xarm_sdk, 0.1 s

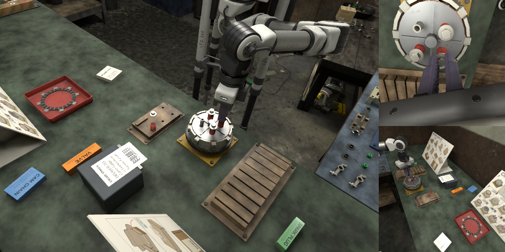R 689 93 121, 0 0 -100, -100 2 0, 11. Base. Camera 1192 152 610, -64 -20 -74, -36 93 7
arm.set_servo_cartesian([688.7, 93.3, 120.7, 179.9, -0.2, -91.0])
arm.set_gripper_position(83)
base.move(0.0, 0.0, 0.0)

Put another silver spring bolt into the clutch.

arm.set_servo_cartesian([689.7, 94.3, 120.7, 179.9, -0.2, -120.0])
arm.set_gripper_position(3)
base.move(-0.2, 0.1, 0.0)
